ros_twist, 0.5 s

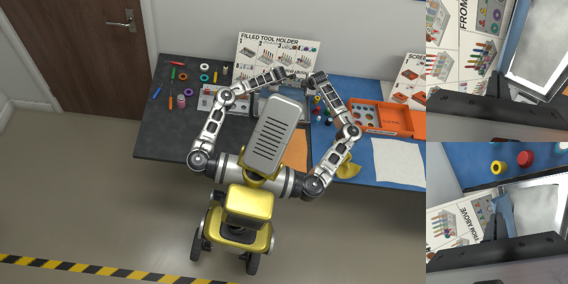R 656 -198 135, 47 5 -88, -88 -10 -47, 2. L 636 -18 136, 47 5 -88, -87 -10 -47, 2. Base. Camera -487 112 1387, 49 6 -87, 22 -97 6

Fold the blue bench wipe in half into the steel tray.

right_twist: {linear: {x: -0.062, y: -0.006, z: -0.050}, angular: {x: 0.00, y: 0.00, z: 0.00}}
right_gripper: {position: 0.001}
left_twist: {linear: {x: -0.062, y: -0.006, z: -0.050}, angular: {x: 0.01, y: 0.01, z: 0.00}}
left_gripper: {position: 0.000}
cmd_vel: {linear: {x: 0.000, y: 0.000}, angular: {z: 0.000}}
